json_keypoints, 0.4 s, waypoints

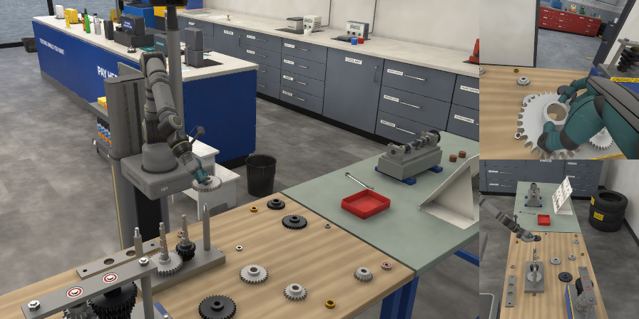R 498 -47 1062, 28 46 -84, 85 -52 0, 20, tips 17 16 92, 17 60 92, 5 38 53. Base. Camera 1614 -727 1733, -74 53 -41, 59 81 0
{"arm": {"points": [464.8, -102.4, 1163.4, 480.6, -36.6, 1062.3, 515.1, -57.6, 1062.1], "thumb": [16.7, 15.9, 91.5], "index": [17.2, 59.9, 92.5], "middle": [5.4, 37.9, 53.0]}, "base": [0.0, 0.0, 0.000]}

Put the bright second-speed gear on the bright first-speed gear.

{"arm": {"points": [471.8, -171.4, 1210.2, 509.4, -118.5, 1108.5, 526.4, -136.7, 1108.4], "thumb": [19.4, 37.1, 82.5], "index": [17.7, 39.7, 81.3]}, "base": [-0.2, -0.2, 0.000]}
